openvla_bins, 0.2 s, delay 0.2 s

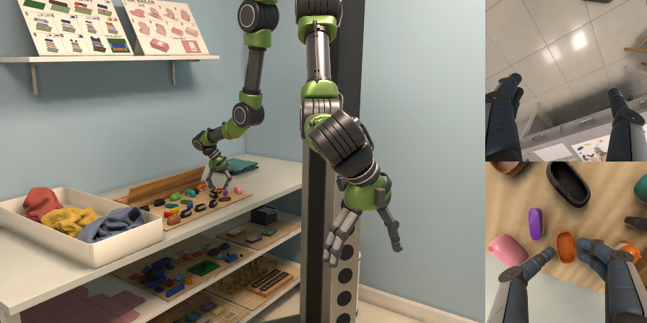R -111 121 2086, 2 97 23, -99 -1 10, 34, tips 0 -26 145, 12 25 147, -12 25 147. L 231 169 838, 1 97 23, 94 -9 33, 126, tips 0 75 145, 12 -74 147, -12 -74 147. Base. Camera 632, -1 -97 -23

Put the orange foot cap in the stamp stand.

128 128 128 128 128 128 20 128 128 128 128 125 128 128 125 128 128 128 128 128 128 128 255 128 128 128 128 128 128 128 128 128 128 128 128
